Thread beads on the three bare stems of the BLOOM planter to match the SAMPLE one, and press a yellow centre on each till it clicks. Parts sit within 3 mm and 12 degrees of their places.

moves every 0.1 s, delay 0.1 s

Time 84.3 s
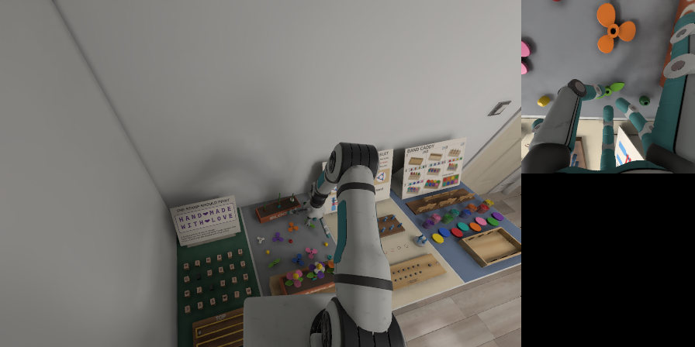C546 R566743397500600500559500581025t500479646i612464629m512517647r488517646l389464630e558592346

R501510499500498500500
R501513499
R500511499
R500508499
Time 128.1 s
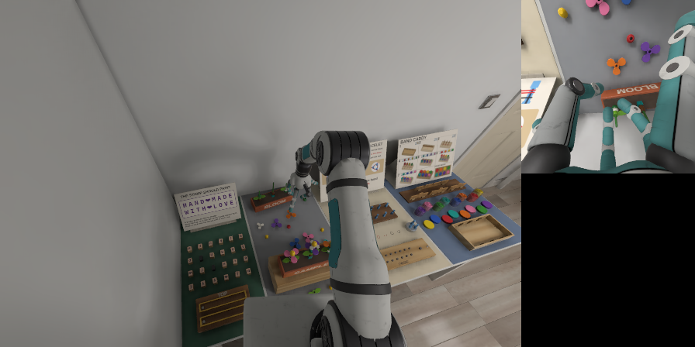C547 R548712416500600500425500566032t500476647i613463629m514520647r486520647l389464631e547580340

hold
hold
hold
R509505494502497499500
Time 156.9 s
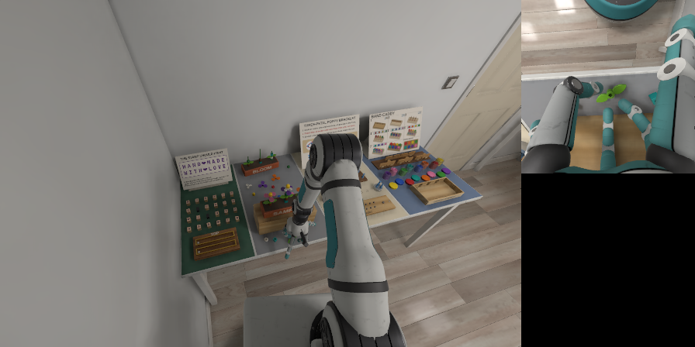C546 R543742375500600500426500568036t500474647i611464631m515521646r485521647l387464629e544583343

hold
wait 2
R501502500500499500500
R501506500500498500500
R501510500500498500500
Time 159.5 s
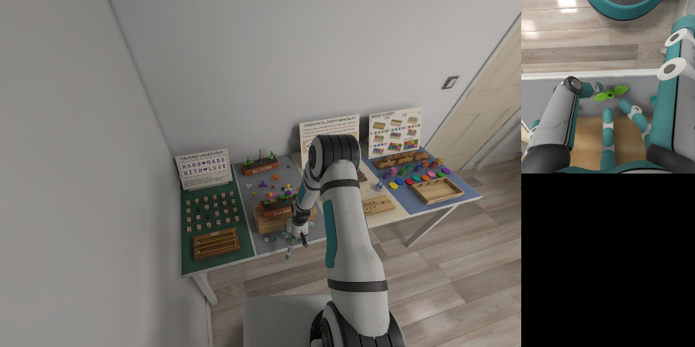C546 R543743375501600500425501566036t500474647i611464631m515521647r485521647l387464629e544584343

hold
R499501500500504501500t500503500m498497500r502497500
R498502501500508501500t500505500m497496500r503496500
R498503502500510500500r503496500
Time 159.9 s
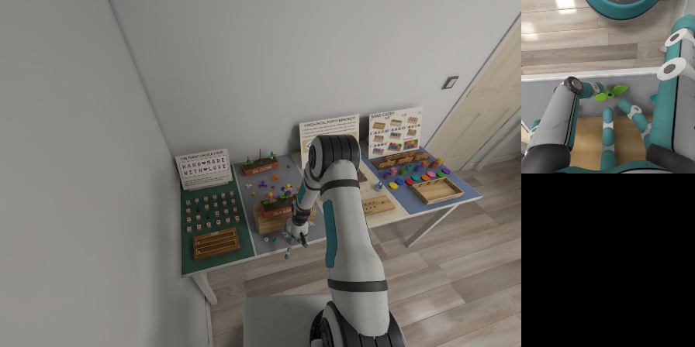C546 R543744375500600500429500570031t500476647i611464631m514519647r486520647l387464629e544584344

R498504502500510500500t500503499i501500499m498497499r502497499l502500502
R499507501t500501500i502499498m499499500r501499500l500499500
R500510499500502501500
R501509499
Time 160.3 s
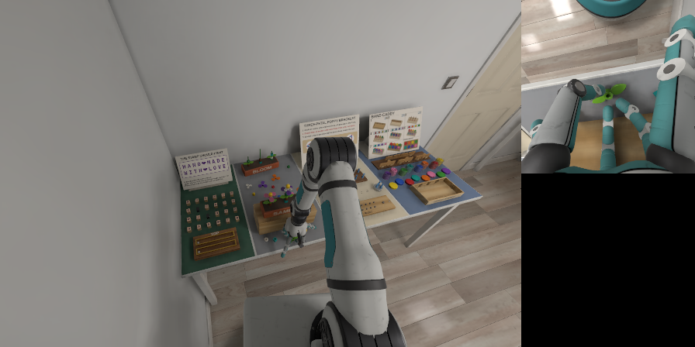C546 R542747376500600500436500577026t500479646i612464630m512517647r488517647l387463629e543588345

R501506499500500500500
hold
hold
R501500499l500501500
Rm501500500
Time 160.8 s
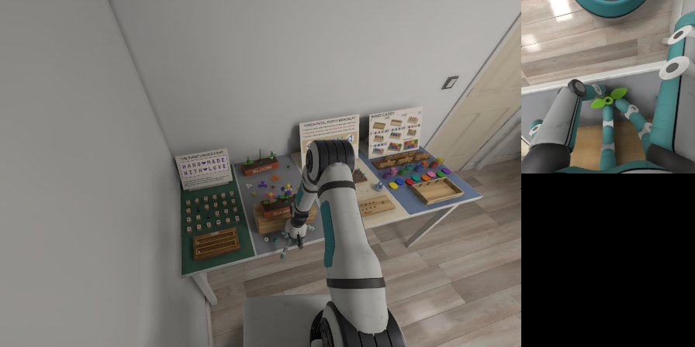C546 R542749376500600500436500577026t500479647i613463629m512517647r488517647l387463629e543589345

hold
hold
Rt500503500m498497500r502497500
Rt500507500m496495500r504494500
Rt500505500m497496500r503496500
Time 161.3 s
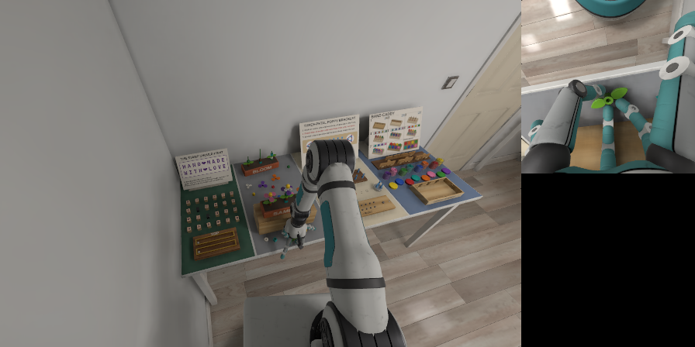C546 R542749376500600500436500577021t500482647i613463629m511515647r489516647l387464629e543589345

Rt500505500m497495500r503495500
Rt500505500m497495500r504494499
Rt500501499m499499499r501498499
Rt500504497i498501501m498497497r503495497l503501503
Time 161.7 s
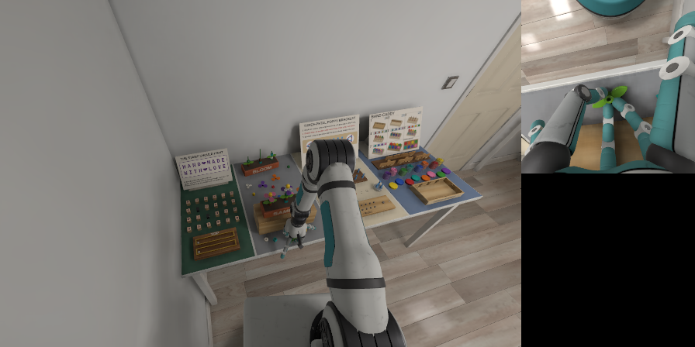C546 R542749376500600500436500577015t500485648i613463629m508512648r490514648l387464629e543589345

Ri496501504l506501505
Rt500506497i495502505m499496498
Ri496501503l506502505
R500494499i496501503m499495499l506502505
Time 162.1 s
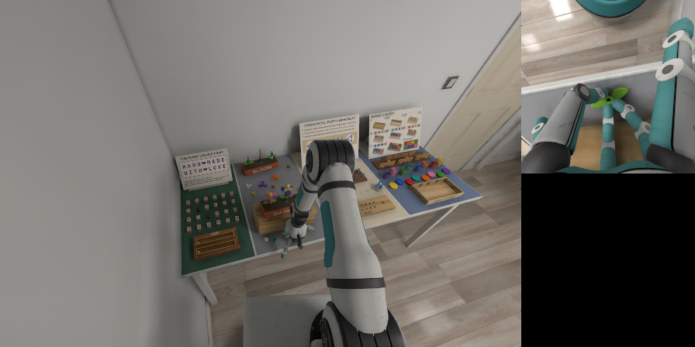C546 R542749376500600500436500577012t500486646i607465635m508512646r492512646l393465634e543589345

R500483499l506502505
R500470500500501500500t500504499m500495499r500498500l505502504
R500459500500502500500i503499497m500495498l502501501
R500452500500502500500t500504498i504499497r499499500
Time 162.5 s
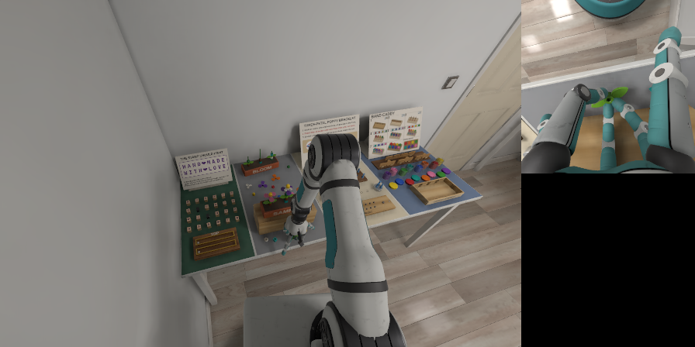C546 R542740376500600500437500577012t500486647i601467639m508512647r492512647l398467639e543583343

R499450500500503500500t500505497r499498499
R498450501500503500500m500495497l501500501
R496450502500502500500i502499498m500494497r500498499l502501501
R495451502499502500500l503501502
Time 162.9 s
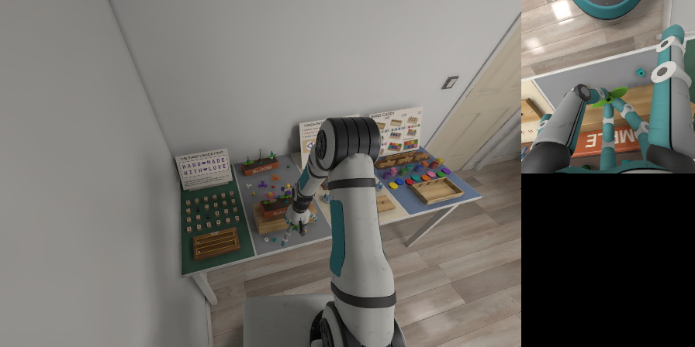C546 R541718376500600500440500580012t500486647i604466637m508512647r492512646l399467639e543566332

R494451502499503500500i501500499r499498500
R492451504500503500500
R490452505500502500500
R487453505499502501500
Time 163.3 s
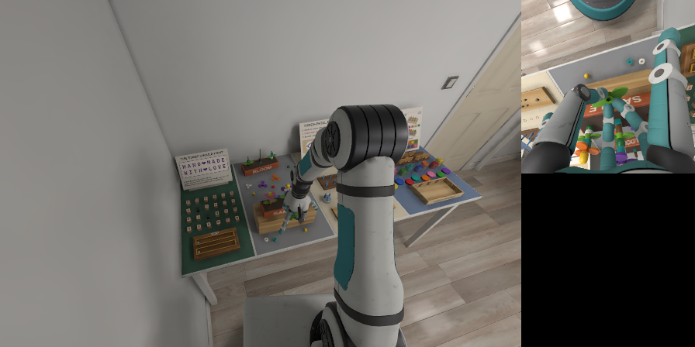C546 R537694379500600500443500582012t500486647i601467639m508512646r492512647l402468640e542550316

R484454507499503501500
R480456509500503500500
R476460511500502500500
R475468511500502500500
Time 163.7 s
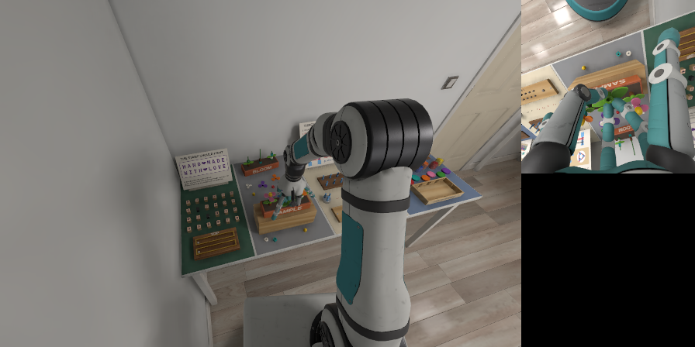C546 R527674383500600500446500584012t500486647i601467639m508512646r492512647l402468640e539544307

R478480510500502500500
R485490507m500495499r498498500
R494496503i504498497m500496499l499499499
Ri505498496l498499499
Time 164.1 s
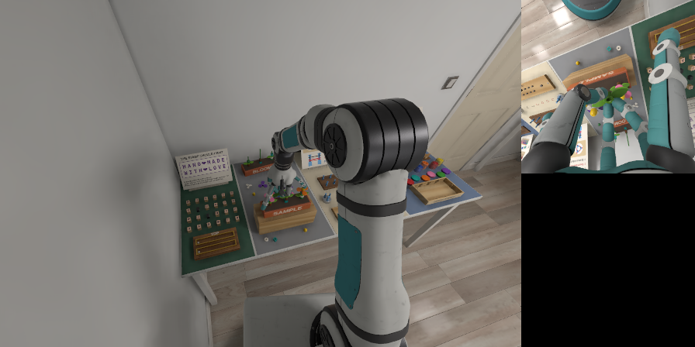C546 R520669386501600500448500585012t500486647i601467639m508512647r492512647l402468640e537544307

Rm500495498
Rl498499499
hold
hold
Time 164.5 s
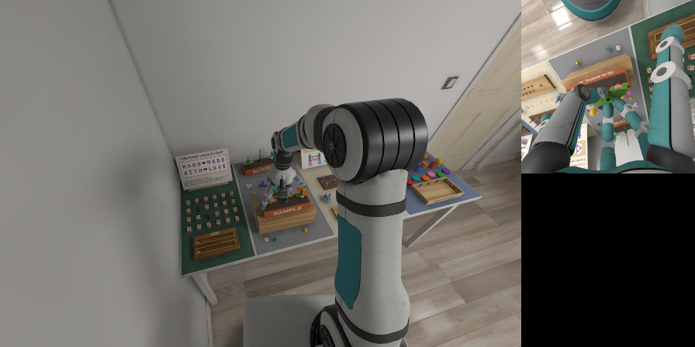C546 R520669386500600500448500585013t500486647i603466637m508512647r491512647l399467639e537544307

hold
R502500498
Rm498495497r500500499l499500499
hold
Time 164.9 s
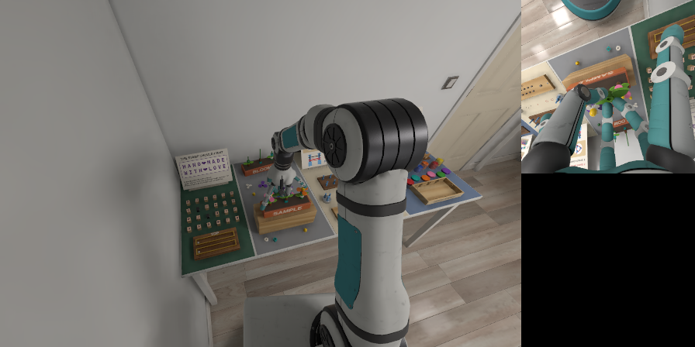C546 R521669386500600500448500585013t500486646i603466637m509512647r491511647l399467639e537544307

hold
B502499500
B506497500
B513493500
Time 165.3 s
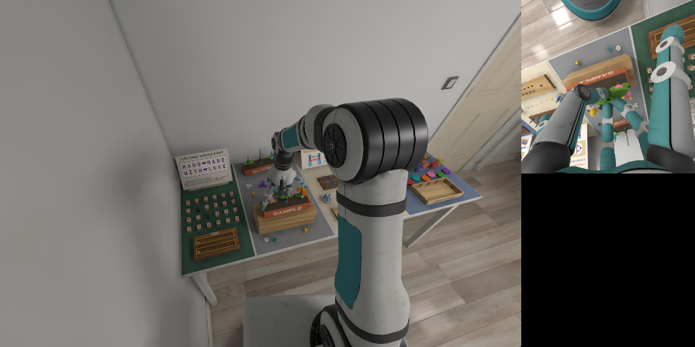C546 R521669386500600500448500585013t500486646i603466637m509512647r491512646l398467638e537544307

B519488500
Rm497495497r501500500l501500500 B526485500
B531482500
B536479499
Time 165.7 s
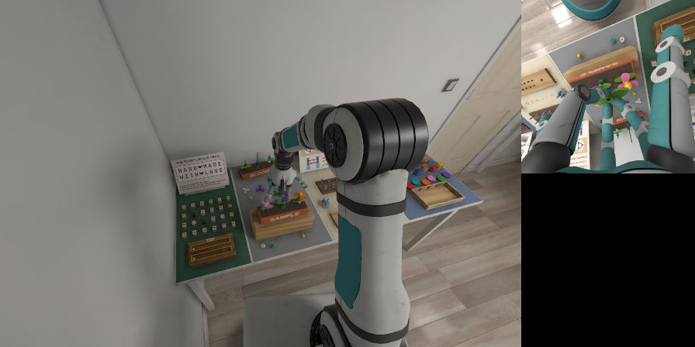C546 R521669386500600500448500585013t500486646i603466637m509512647r491512646l399467638e538544307

B541476499
R501499500 B545474500
B547472500
B549471500
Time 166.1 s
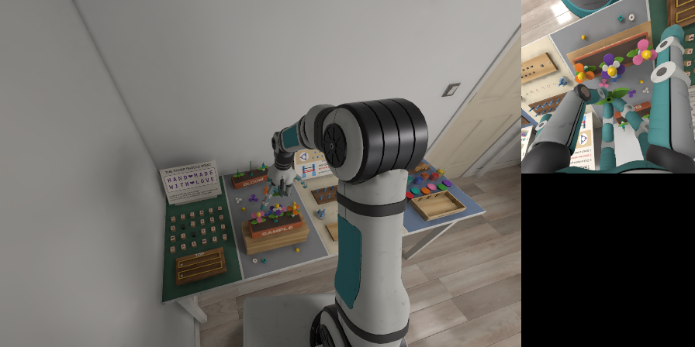C546 R521669386500600500448500585012t500486646i603466637m509512647r491512646l399467638e538544307

B551470500
B551470499
B551471499
B550472500
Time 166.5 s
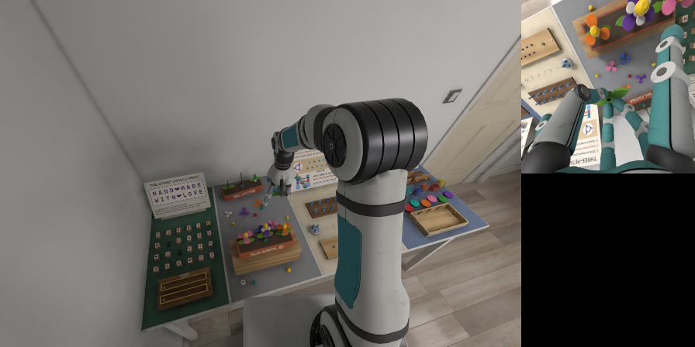C546 R520669386500600500448500585012t500486646i603466637m509512647r491512646l399467638e537544307

B547472500
B544474499
B540476499
B536479500
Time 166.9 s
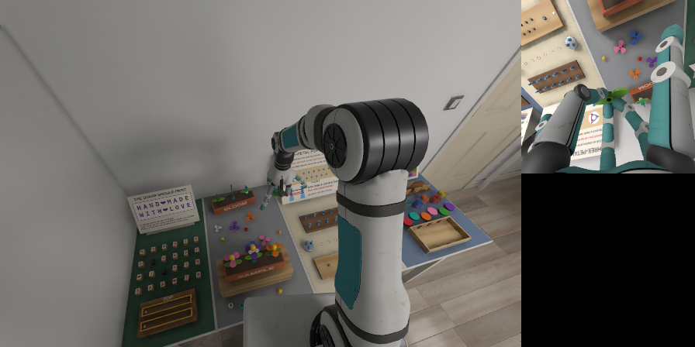C547 R520669386500600500448500585012t500486646i603466637m509512647r491512646l399467638e537544306

B531482500
B525486500
B519489500
B513493500
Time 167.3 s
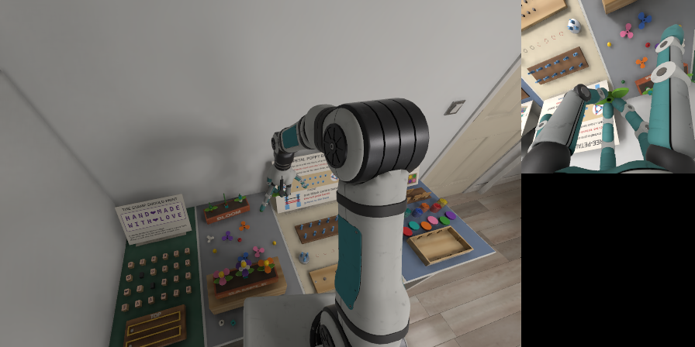C547 R520669385500600500448500585012t500486646i603466637m509512647r491512646l399467638e537544306

B506496500
hold
hold
hold
